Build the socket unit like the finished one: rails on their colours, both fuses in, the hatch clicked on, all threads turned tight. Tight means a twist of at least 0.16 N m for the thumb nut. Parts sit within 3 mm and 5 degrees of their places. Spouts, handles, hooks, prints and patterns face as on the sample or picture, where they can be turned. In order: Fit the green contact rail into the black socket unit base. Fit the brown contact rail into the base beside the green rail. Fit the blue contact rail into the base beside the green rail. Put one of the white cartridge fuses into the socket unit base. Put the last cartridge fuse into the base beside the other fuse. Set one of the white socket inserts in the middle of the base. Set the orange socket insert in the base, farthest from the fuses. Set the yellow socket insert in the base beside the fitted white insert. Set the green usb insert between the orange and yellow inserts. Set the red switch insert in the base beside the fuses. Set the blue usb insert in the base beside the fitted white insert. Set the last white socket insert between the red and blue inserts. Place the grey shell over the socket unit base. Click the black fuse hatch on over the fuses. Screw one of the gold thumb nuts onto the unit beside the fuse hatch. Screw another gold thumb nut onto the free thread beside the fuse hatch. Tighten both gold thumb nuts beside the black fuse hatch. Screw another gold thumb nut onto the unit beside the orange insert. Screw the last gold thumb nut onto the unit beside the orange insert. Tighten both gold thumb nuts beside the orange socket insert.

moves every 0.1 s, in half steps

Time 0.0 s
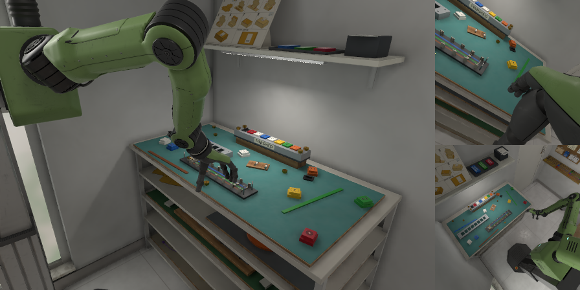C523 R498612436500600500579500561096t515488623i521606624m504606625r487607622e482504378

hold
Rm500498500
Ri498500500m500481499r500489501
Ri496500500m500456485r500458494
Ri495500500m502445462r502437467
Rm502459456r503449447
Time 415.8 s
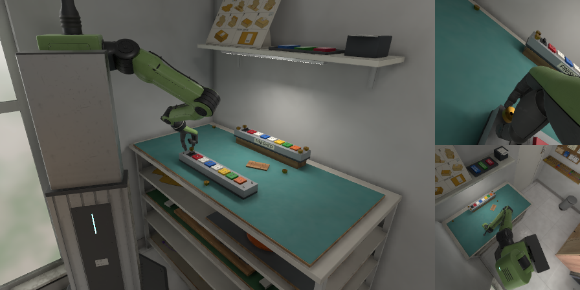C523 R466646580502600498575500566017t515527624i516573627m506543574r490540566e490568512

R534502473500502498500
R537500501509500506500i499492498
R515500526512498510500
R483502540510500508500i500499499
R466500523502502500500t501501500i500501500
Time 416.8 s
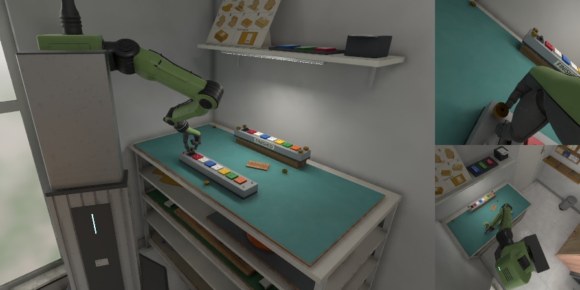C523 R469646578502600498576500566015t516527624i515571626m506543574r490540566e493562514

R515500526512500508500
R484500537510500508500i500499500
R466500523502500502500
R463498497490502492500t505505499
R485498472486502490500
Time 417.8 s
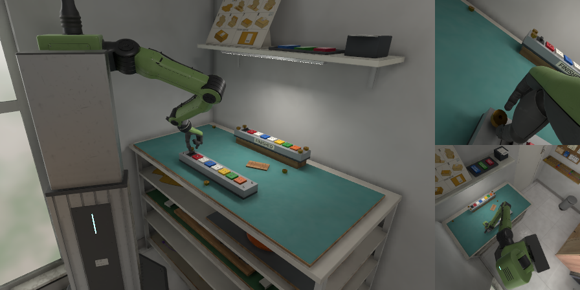C523 R471646581498600503575500566017t512523625i515567625m506543574r490540566e496557518

R467500522502500500500
R464500494490502492500t504505500
R485500472486502490500t502503500
R513498461491500494500t501501500
R534502473500500500500
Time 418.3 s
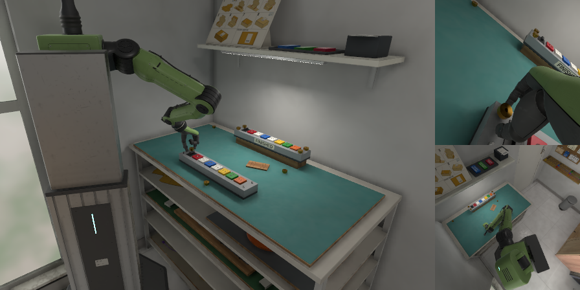C523 R468646578502600497576500565016t515527625i515573626m506543574r490540566e491566512

R535500504509500506500i500492499
R513500528512500508500i500495499
R483500538510500508500i500499500
R467500522502500502500
R465500496490500492500
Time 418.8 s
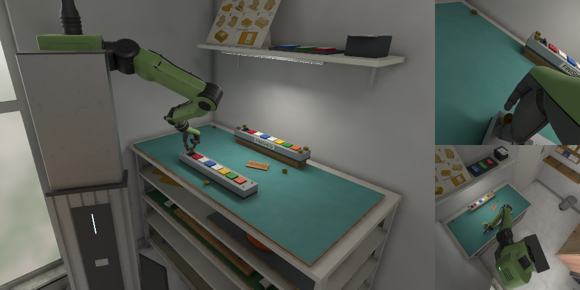C523 R467646583498600502576500565015t515525625i515567626m506543574r490540566e493563515

R485500472486500490500
R515498461491500494500
R536500473500500498500
R537500501509500506500i500492498
R513500526512500510500
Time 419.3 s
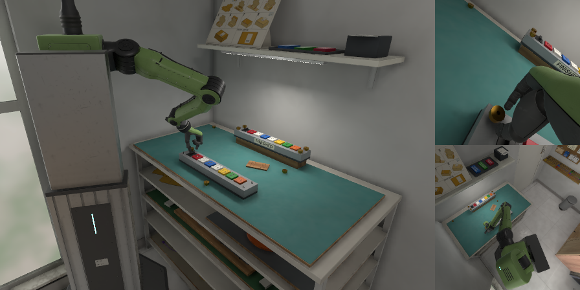C523 R472646579499600501576500566014t515527625i516567625m506543574r490540566e495558517

R483500540510500508500i500499500
R466500523502500500500t501501500
R464500494490500492500t503505499i499501500
R485500472486502490500
R514498463491502494500
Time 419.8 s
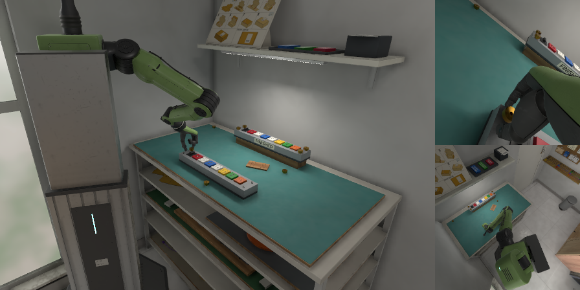C523 R466646580502600497576500565017t515527624i515574626m506543574r490540566e489569512

R528502473498500498500
R520502496505498503500i500492499
R509502506505500503500i500493499
R503500506i500497500
R500500502i500500501
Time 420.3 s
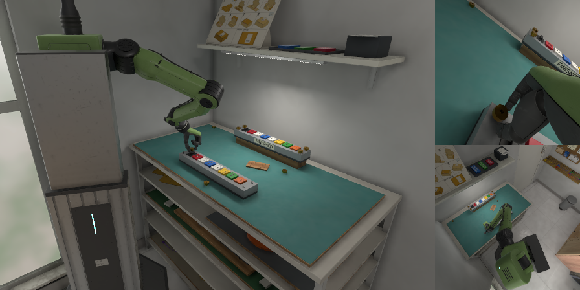C523 R470647579501600499576500565013t515527624i515566625m506543574r490540566e494561515

Ri500501500
hold
R507498503502500502500
R516498507505500503500
R504500520507500505500
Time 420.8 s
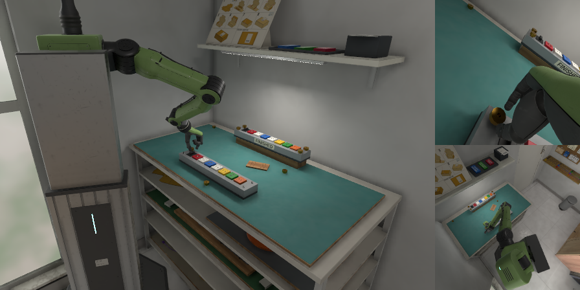C523 R472647580499600501576500565015t514526624i515567625m506543574r490540566e495557517

R481500532507500507500
R467500520500500502500
R465500496490500492500t504506500
R485500474486500490500
R513498461491500494500t501501500
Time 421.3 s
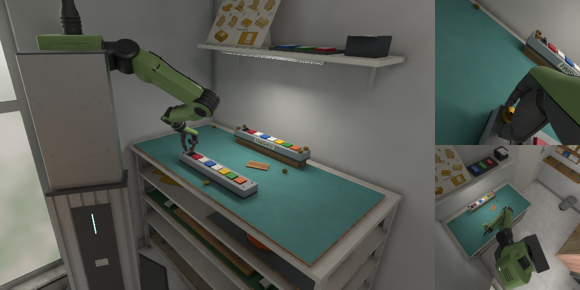C523 R466647580502600497576500565016t515527624i515573626m506543574r490540566e489569512

R534500473500500500500t500499500
R535500504509500506500i500492499
R513500528512500508500i500496500
R483500540510500508500i500499500
R467500522502500502500
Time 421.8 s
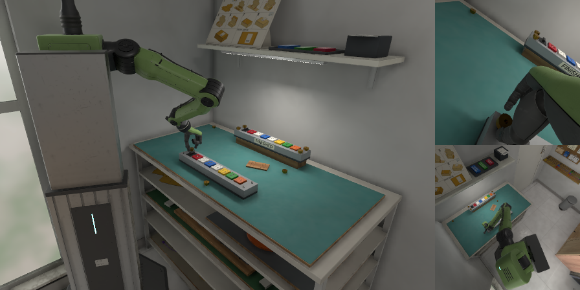C523 R469647583497600504576500566019t513522625i515567625m506543574r490540566e494560516

R464500494490500492500t504506499
R485500472486500490500
R513498461491500494500t500501500
R534500473500500498500
R535502504509500506500i500492499
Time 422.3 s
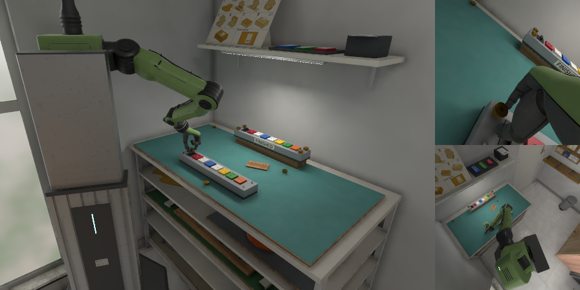C523 R470647578501600498575500566015t515526624i515569625m506543574r490540566e493562514

R515502528512500510500
R484500537510500508500i500499500
R466498523502500500500
R463498497490502492500t505506499
R485500472486502490500
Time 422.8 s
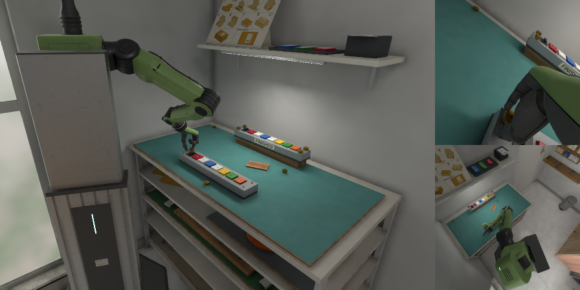C523 R466647581501600499576500565014t515526624i515568626m506543574r490540566e490568512

R513500461491500494500t501501500
R534502475500500500500
R537500501509500506500i499492499
R515500526512500508500i500496499
R483500540510498508500t499500500i500499500
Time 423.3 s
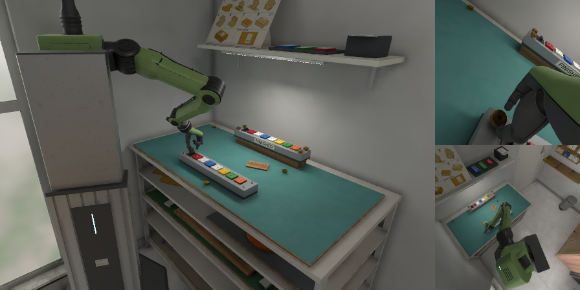C523 R471647581498600503576500565017t512523625i515567625m506543574r490540566e495558517

R466500523502500502500
R462498495490502492500t504506499
R485498472486500490500
R516500463491500494500t501501500
R534502475500500498500
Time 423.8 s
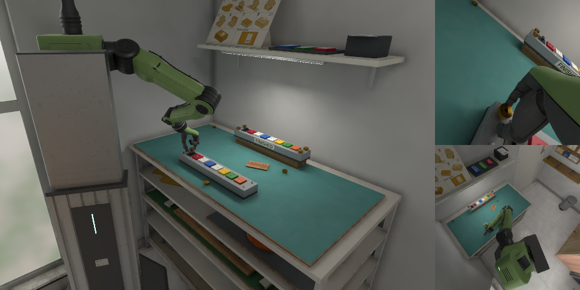C523 R468647578502600497576500565016t515527624i515572626m506543574r490540566e491566512

R535500502509500506500i500492498
R513500526512500510500i500496499
R485500539510500508500i500499500
R467500522502500500500t501501500
R465500496490500492500t504506499i500501500
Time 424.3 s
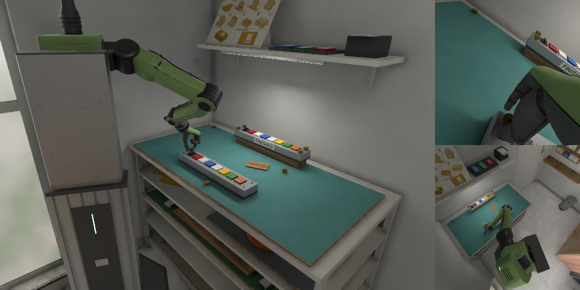C523 R467647583499600502576500565015t514525625i515567625m506543574r490540566e492564514

R485500472486500490500
R513498461491500494500t501501500
R534500475500500498500
R537502501509500506500t499499500i499492499
R513500526512500510500
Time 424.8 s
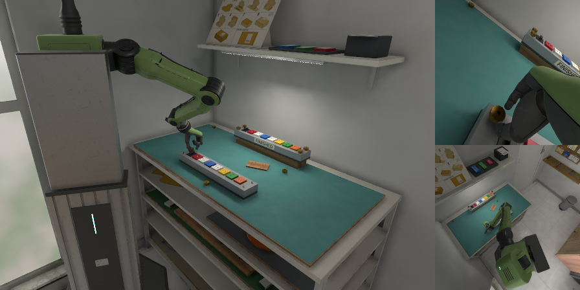C523 R472647579499600501575500566014t515526624i515568625m506543574r490540566e495559516

R483500538510500508500i500498500
R466500523502500500500
R463498497490500492500t507505500i500501500
R485500472486502490500
R515500461491502494500t501501500
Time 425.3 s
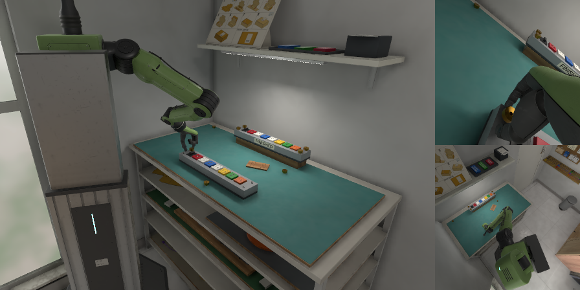C523 R466647580502600497576500565017t516526624i516573626m506543574r490540566e489569511

R534502475500500500500i499496499
R537502501509500506500t499500500i499491499
R513500526512500508500
R483500540510500508500i500499500
R466498523502500502500
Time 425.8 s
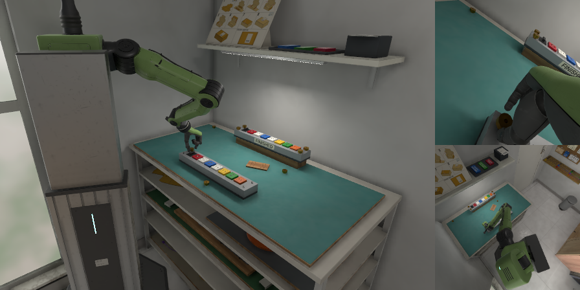C523 R469647583497600504576500565018t512522625i515567625m506543574r490540566e494561516

R465498496490500492500t505506500
R485500472486500490500
R515500461491500494500
R534500473500500498500
R537500501509500506500i500492499
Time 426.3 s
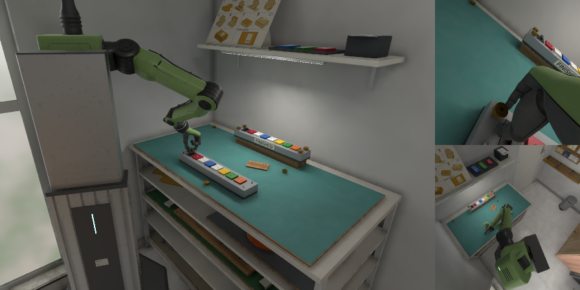C523 R469647578502600497576500565015t516527625i515570626m506543574r490540566e493563513

R513500526512500510500t499499500
R483502540510500508500i500499500
R467500522500500500500
R463498497490500492500t505506499
R485498472486502490500
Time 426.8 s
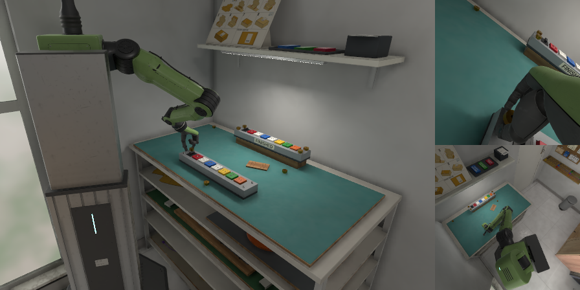C523 R466647582500600499576500565015t515526624i515569626m506543574r490540566e490568512

R515500461491502494500t501501500
R534502475500500500500
R537500501509500506500i500491499
R513500526512498508500i500496499
R483500538510500508500i500499500
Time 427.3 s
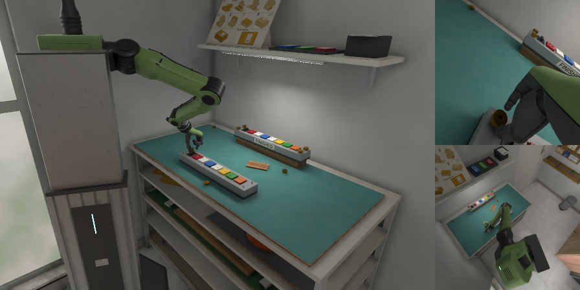C523 R471647581498600502575500566017t513523625i515566625m506543574r490540566e495558517

R467500522502500502500
R465498496490500492500t504506499
R485500472486502490500
R513500461491500494500t500501500
R528500473498500498500
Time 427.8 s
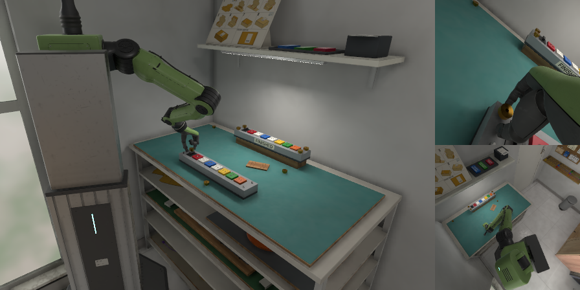C523 R468647578503600496576501566016t515527624i515573626m506543574r490540566e491567512

R521500494505500503500i500491498
R510498508i500494499
R501498506502500502500i500499500
R498500502
R500500500
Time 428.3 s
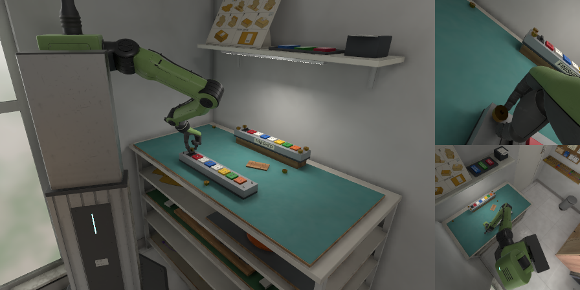C523 R470647579501600499576500565014t515526625i516567625m506543574r490540566e494561515

hold
R509500502502500502500
R516500507505500503500
R504500520505500505500
R479500532507500505500
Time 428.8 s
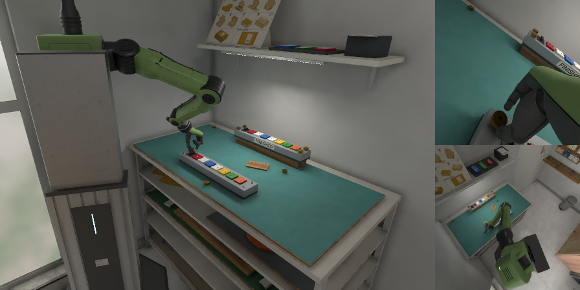C523 R471647581498600503576500566018t512522625i516567626m506543574r490540566e495557517

R465500521500500500500
R463500497491500494500t505506499
R485500474486502492500
R516498463491500494500
R534500475500500498500
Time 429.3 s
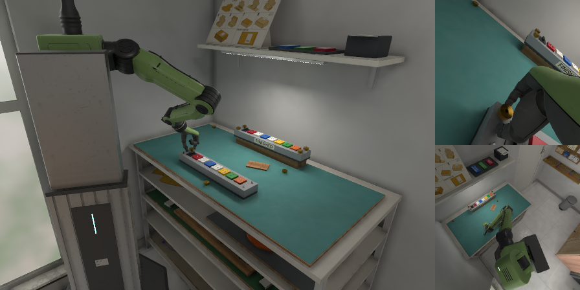C523 R468647578503600497575500566016t516527624i515572626m506543574r490540566e491566512

R536502499509500506500t499499500i499492498
R513500526512500510500i499497499
R483500540510500508500
R466500523500500500500i500501500
R463498497490500492500t505506500
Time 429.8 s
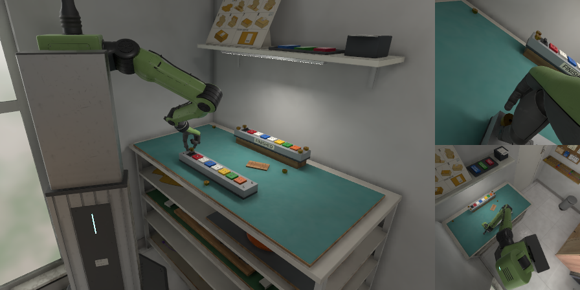C523 R467647583499600502576500565016t514524624i515567625m506543574r490540566e492564514

R485498472486502490500
R515500461491500494500t501501500
R534502475500500500500i500496500
R537502501509500506500i500491499
R513500526512500508500i500496500
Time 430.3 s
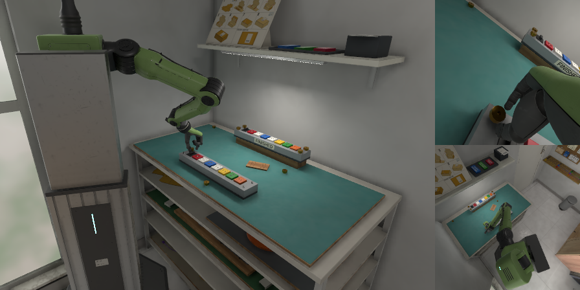C523 R472647579500600501575500566014t515526624i515567625m506543574r490540566e495559516

R483500538510500508500i500499500
R466500523502500502500
R465498496490500492500t504506500
R485498472486500490500
R515500461491500494500t500501500
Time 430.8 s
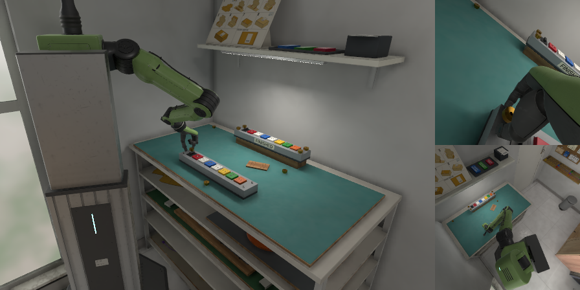C523 R466647580502600497575501566017t515527625i516573626m506543574r490540566e489569511

R534502475500500498500i499496499
R537500501509500506500i499492499
R513500526512500510500
R484500537510500508500i500499500
R467500522500500500500
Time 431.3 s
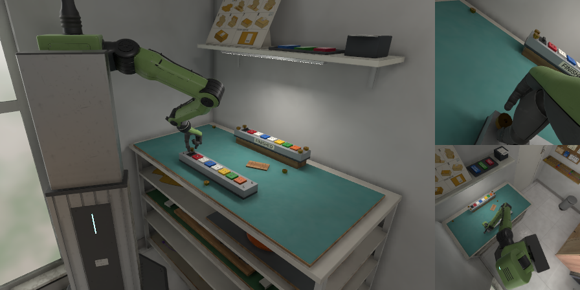C523 R469647583497600504575500566019t512521625i515567626m506543574r490540566e494560516

R463498497490500492500t505506499
R483500473486502490500
R513500461491502494500t501501500
R528500473498500498500
R523500494505500503500i500491498
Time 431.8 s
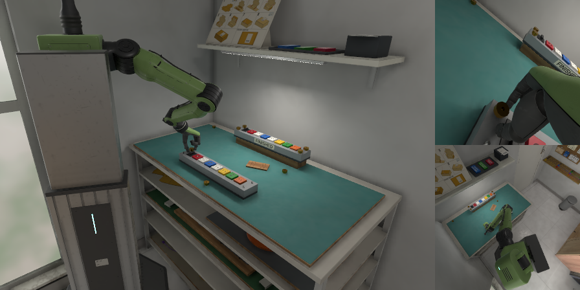C523 R470647578502600497576500565015t516527624i515569626m506543574r490540566e492564513

R510498508507500505500t499500500i500494499
Ri500499500
hold
Ri500501500
Rt500498500i500502500
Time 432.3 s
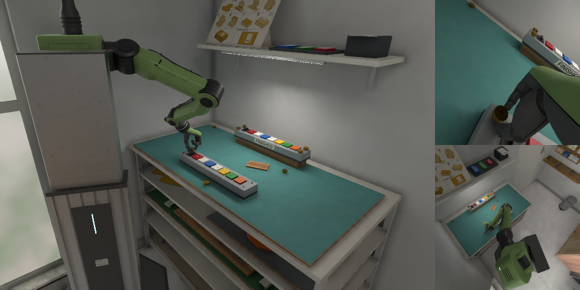C523 R470647579500600500576500565013t515527624i515567625m506543574r490540566e494560515

R500492498t500494500i499506500
R500480500502500498500t500494500
R502472500504498497500i500504500
R502472500
R498478500
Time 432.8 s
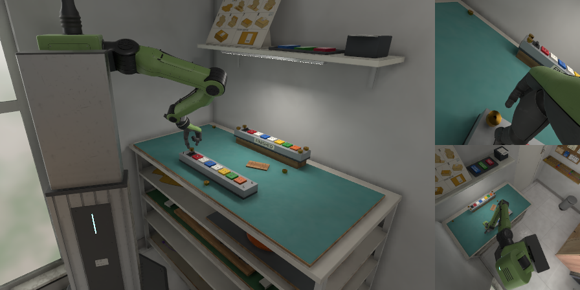C523 R471641579502600502575498566022t515521624i515573625m506543574r490540566e498551523

R498484498502500502500
hold
R500498498
hold
hold
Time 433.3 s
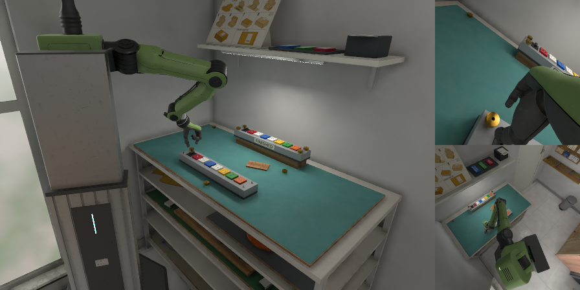C523 R470639579501600503575498566023t515521624i515573625m506543574r490540566e499545530

hold
B500500505
B500500518
B500500534
R496498503 B500500548
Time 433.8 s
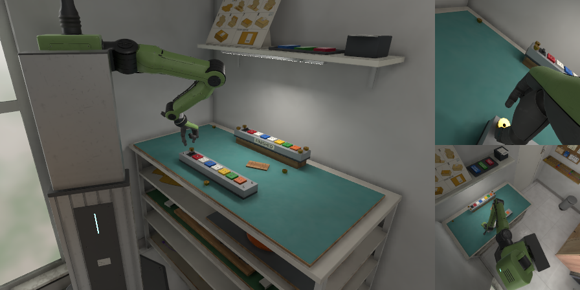C523 R465639585500600503570498571023t515521624i515573625m506543574r490540566e497545536

B500500559
B500500566
R498500500 B500500569
B500500569
B500500565
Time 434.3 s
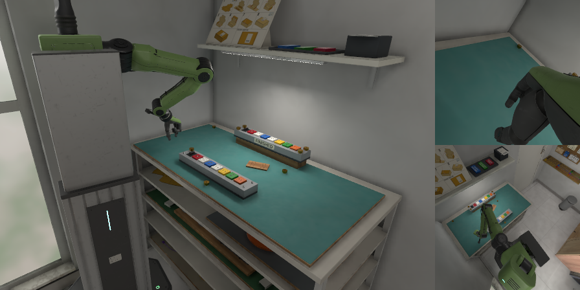C523 R442639602500600503552498585023t515521624i515573625m506543574r490540566e484546563

B500500558
R500500500 B500500547
B500500533
B500500517
R504500497 B502500501
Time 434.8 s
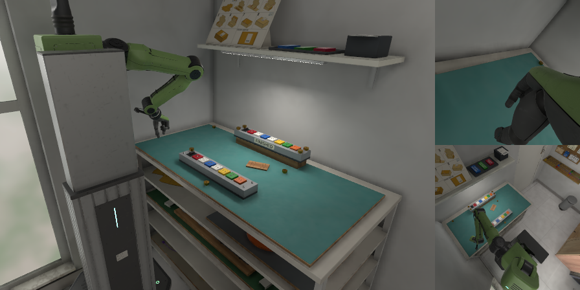C523 R424639611500600503538498592023t515521624i515573625m506543574r490540566e472546578

B508500484
B516500467
R498500502 B524499451
B530498440
R500500502 B534498434
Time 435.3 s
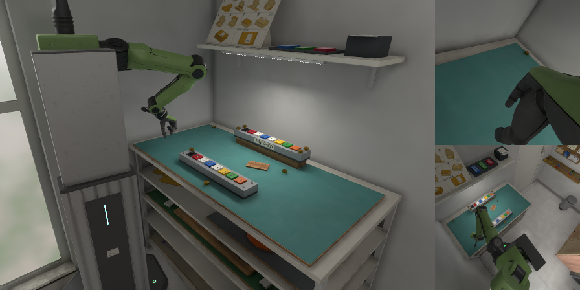C523 R436639611500600503553498585023t515521624i515573625m506543574r490540566e477544574

B535498433
B534498434
B531498440
B525499450
B518499464
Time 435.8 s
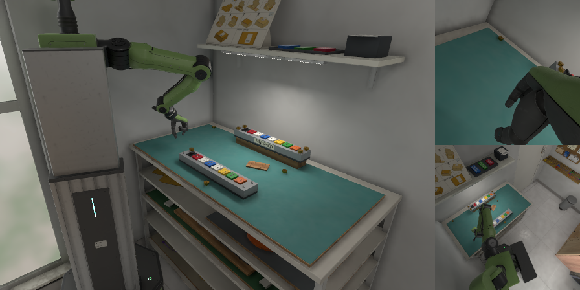C523 R451639609501600502571498571023t515521624i515573625m506543574r490540566e482543565

B510499480
hold
R498498500
hold
R498500500
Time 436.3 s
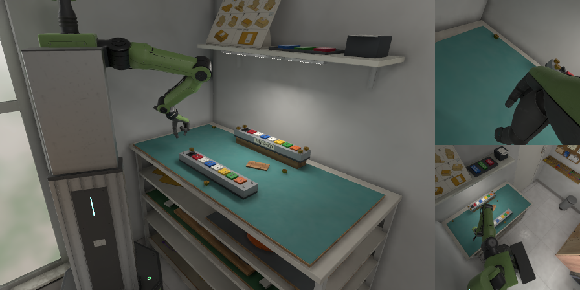C523 R452639609501600503572498569023t515521624i515573625m506543574r490540566e483544562

hold
hold
hold
R510492521505504495500 B500500500
R522484545510506490500
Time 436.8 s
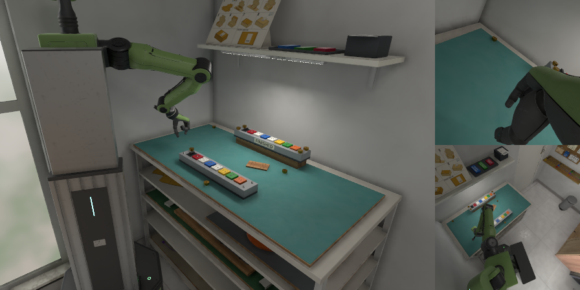C523 R454638612503600505573494568023t515521624i515573625m506543574r490540566e483546561

R532480565516510487500
R539474582518514487500
R543470588518516487500
R545468589518516489500
R545466591519518490500
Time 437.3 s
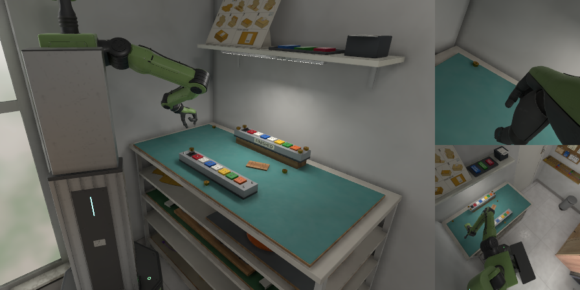C523 R465632635516597519580475555023t515521624i515573625m506543574r490540566e480557559

R547466591517520493500
R547466591516524497500
R547466589514528499500
R546468583513532504500
R542470576512534508500
